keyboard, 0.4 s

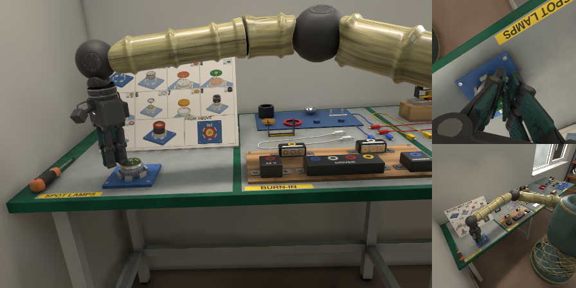R -266 304 755, 0 100 0, -64 0 77, 8. Base. Camera 367, -3 35 93, 100 7 0

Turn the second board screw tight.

> a5 w11 e33 x1
